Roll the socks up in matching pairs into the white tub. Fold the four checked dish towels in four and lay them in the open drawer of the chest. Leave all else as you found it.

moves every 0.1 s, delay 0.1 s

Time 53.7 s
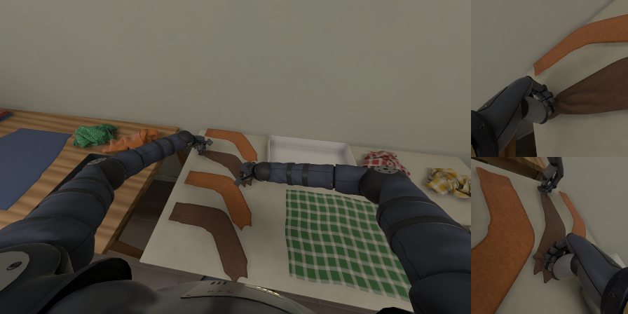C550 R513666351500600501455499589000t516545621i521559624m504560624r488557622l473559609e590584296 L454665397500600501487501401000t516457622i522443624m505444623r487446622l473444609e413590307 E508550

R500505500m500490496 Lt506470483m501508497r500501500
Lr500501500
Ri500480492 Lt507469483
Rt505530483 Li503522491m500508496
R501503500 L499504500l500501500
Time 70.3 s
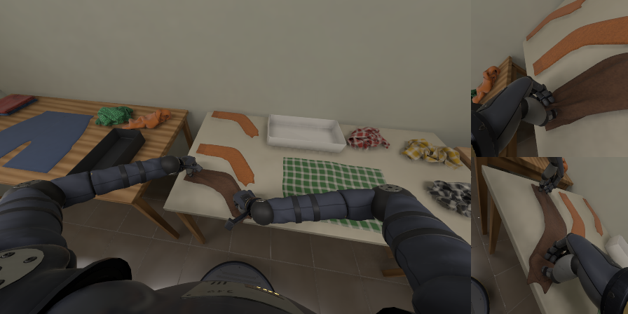C550 R506664313499600500455500589017t515531624i521562625m504563625r488563622l472565609e596592288 L448663359500600500487500401016t515469624i521438626m504438625r488437621l472435609e387586286 E508550

Rt500496500i500502500m500502500r500502500l500503500 Lt500502500i500498500m500498500r500498500l500498500
Rt500495500i500503500m500503500r500504500l500504500 L500501500t500503500i500497500m500496500r500497500l500497500
Rt500495500i500503500r500503500l500503500 Li500497500m500497500r500497500l500497500
L500500500
Rt500496500i500503500m500503500r500502500l500502500 Lt500502500i500498500m500499500r500498500l500498500
Rt501495500i500504500m500504500r500503500l500503500 Lt500504500i500496500m500497500r500497500l500496500
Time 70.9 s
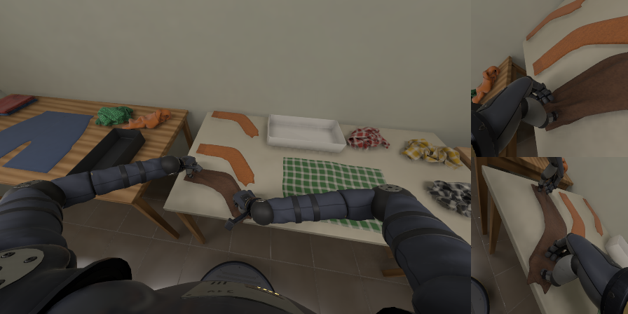C550 R506664313499600500455500589027t515525624i521566625m504566625r488567622l472569609e596592288 L448664359500600500487500401024t515473624i521434626m504433625r487433622l472431609e387586286 E508550

Ri500503500r500503500 Li500497500r500497500
R500501500 L500501500
Rt500495500i500503500m500503500r500504500l500504500 Li500499500m500498500r500498500
R500500499i500503500m500503500 Lt500503500i500497500m500496500r500496500l500497500
Ri500503500 Lt500503500r500497500
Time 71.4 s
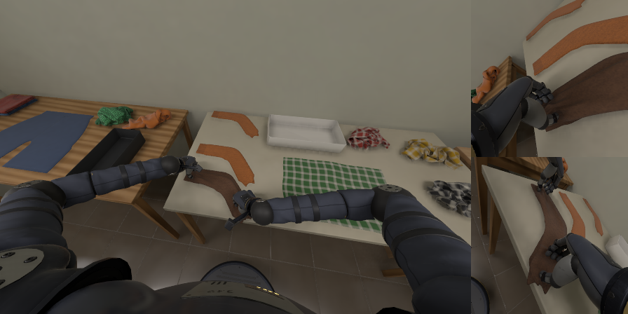C550 R506664313499600500455500589038t515519624i521571625m504571625r488573622l472575609e596593288 L448664359500600500487500401033t515477624i521429626m504429625r487428622l472427609e387587286 E508550

R500500500
Li500499500
Rt500499500 L500501499
Rt500497500i500504500m500504500r500503500l500503500 Lt500502500i500498500m500499500r500498500l500498500
R500501500 L500501500t500504500i500497500m500497500r500497500l500497500
Rt500497500i500503500r500503500 Lr500497500
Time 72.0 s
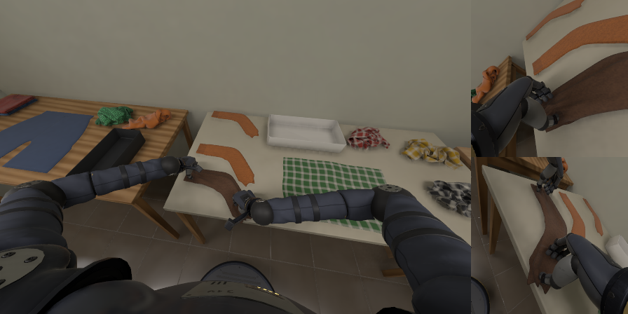C550 R506664313499600500455500589042t515517624i521574625m504574625r488575622l472577609e596593288 L448664359500600500487500401038t515479624i521426626m504426625r487426622l472424609e387587286 E508550

R500500500 L500501500
Rt500495500i500503500m500504500r500503500l500503500 Li500498500m500499500r500499500l500498500
Rt500494500i500505500m500505500r500503500l500504500 L500501500t500504500i500496500m500497500r500497500l500496500
Ri500505500m500503500r500503500 Lt501505500m500497500r500497500
R500501500i500504500
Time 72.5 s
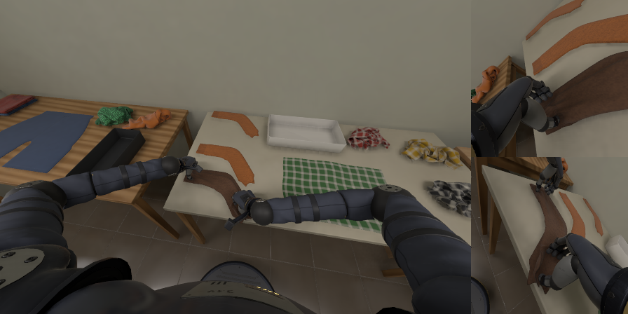C550 R506664313499600500455500589051t515513624i521578625m504579625r488579622l472581610e596593288 L448665359500600500487500401047t515484624i521422626m504422625r487422622l472419609e387587286 E508550

Lt501503500
R500500499t500499501 Lt500502500
hold
Rm500501501
Rt500506499i500498500m500499500r500495500l500495500
Rt501512499i500494500m500498500
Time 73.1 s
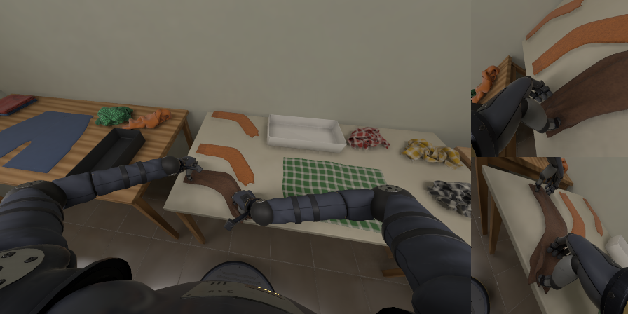C550 R506664313499600500455500589053t515512625i521580625m504580625r488580622l472582609e596593288 L448665359500600500487500401051t515487624i521421626m504421625r487421622l472418609e387587286 E508550

Rt501516497i500492499m500496499
Rt500510499m500496500r500497500l500497500 Lt500500501
R500495501t500504500i500496500m500496500r500496500l500495500 L501495500t500499500
R500487501t500498501r500495500l500495500 L501487500
R500481501m500497500r500495500l500495500 L500481500
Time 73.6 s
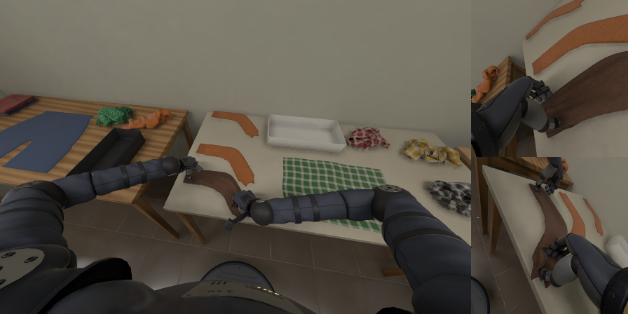C550 R506663313499600500455500589032t516527623i521572624m504575625r488573622l472575609e596593288 L448664359500600500487499401051t515487625i521421626m504421625r487421622l472418609e387587286 E508550

R500479500500501499500t499490501i500506501m500503501r500507500l500507500 L500477499
R501480499t499489501i500508501m500506501r500510500l500510500 L498475500
R501485498i500507500m500506500e502490504 L498480500
L498490500
hold
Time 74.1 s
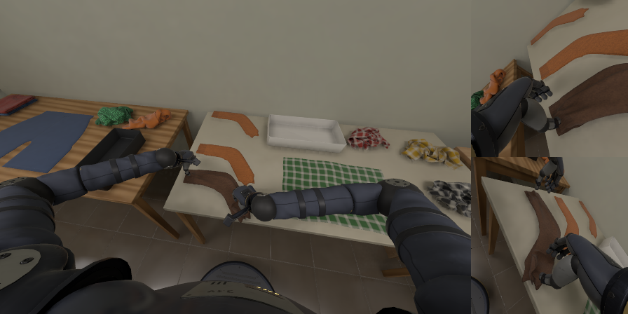C550 R507654313500600500456500590048t515516625i521579626m504579626r488579622l472581610e597588290 L448653359500600500487500401050t515486624i521421626m504421625r487421622l472418609e384582286 E508550

hold
L501500500
R501498498501500500500t500498500i500501500m500501500r500502500l501502500 L499498499
R503493495503500502500 L497495498500502500500
R504489491505501503500t500497500i500503500m500503500r500503500l500503500 L496492497500503500500
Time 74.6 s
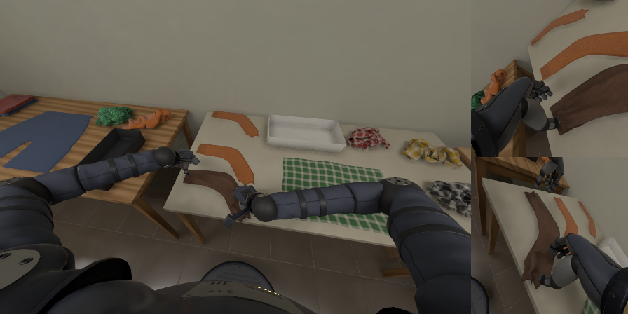C550 R507653312500600501456499590051t515514625i521580625m504580625r488581622l472583610e597588290 L447652358500600500487500401050t515486624i521421626m504421625r487421622l472418609e383581285 E508550

R504488489507501503500 L496491496500504500500
R505490489507501503500t500496500i500504500m500504500r500504500l500503500 L495490496500505500500
R505491489508500503500 L493489495500505500500
R505493488509500504500t500495500i500505500m500505500r500505500l501502500 L492488495500505500500
R505495488509501505500l500502500 L492487494500506499500
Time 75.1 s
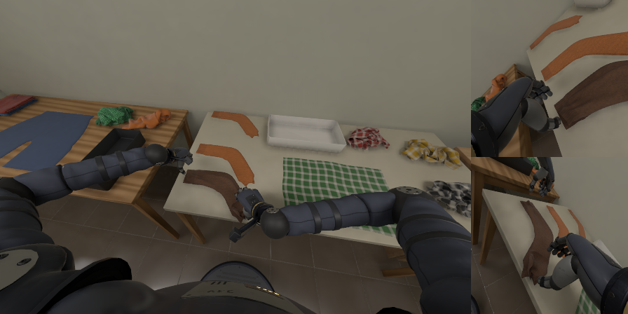C550 R509647307494599515457484589060t515509625i521584625m504584625r487585622l472587609e603590285 L444647356499600500479500402050t515486624i521421626m504421625r487421622l472418609e380577282 E508550

R505498490510501505500t500495500i500505500m500505500r500505500l500503499e508510486 L491486492500507499500
R504501491511501505500l500504499e506511486 L489485492500507500500
R503506493511502505500t501496500i500504500m500504500r500504500l500504498 L489485492500509500500
R502514494511502505500 L488484491500510500500
R502522495512501505500t500496500i500503500m500503500r500503500l499505498 L488485490500511500500
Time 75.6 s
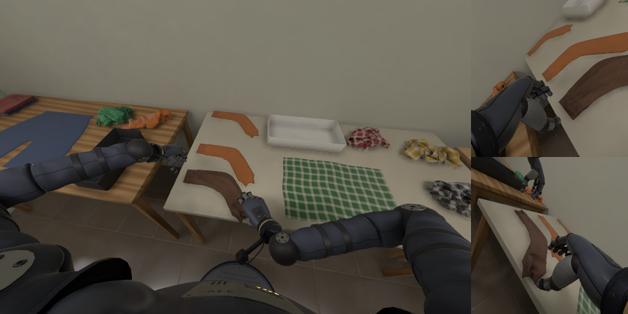C550 R511648303485593534462463585073t515503625i521591625m504591625r487592622l473590609e607596277 L439639352500600500464500407050t515486624i521421626m504421625r487421622l472418609e374570276 E508550

R502526495512501505500 L488485491500511500500
R501527495510501504500t500497500i500502500m500503500r500502500l499505498e496517484 L488487492500510500500
R501526497509501504500m500502500e493515489 L489489492500509500500
R500522498508501503500i500501500e493513491 L491491493499508500500
R500518499 L492493494499507500500
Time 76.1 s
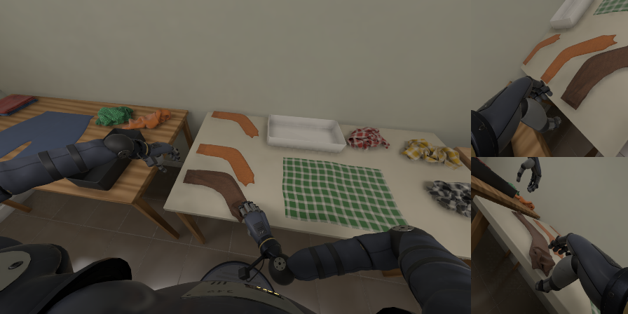C550 R512661302479583551468445577080t515499625i521594625m504594625r487594622l473592608e606606267 L432632347500600501448500415050t515486624i521421626m504421625r487421622l472418609e370562269 E508550

R500515500501500501500 L493493495500506500500
R500514500 L494494495500505500500
R500511500 L495496496500504500500
R500506500
hold
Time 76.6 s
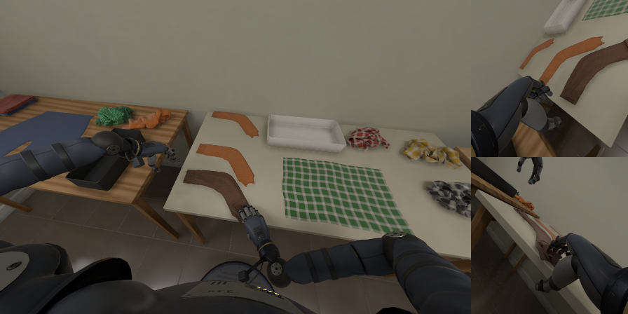C550 R511669302478582553468442575080t515499625i521594625m504594625r487594622l473593608e604610265 L429629345500600500440500420050t515486624i521421626m504421625r487421622l472418609e368559265 E508550

hold
R501502500 L500499500
R501504500
R500505500
R500505500
R500505500
